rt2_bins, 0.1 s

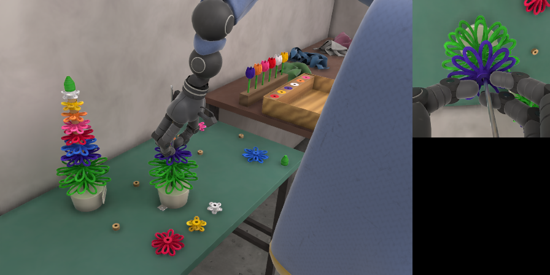R 581 86 171, 28 18 -94, -22 97 12, 7, tips 0 -15 158, 15 21 161, -15 8 159. Camera -119 553 674, 67 -56 -49, -63 -78 3

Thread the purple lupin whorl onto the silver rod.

0 128 128 130 128 128 128 231 128 126 128 128 129 128 128 129 128
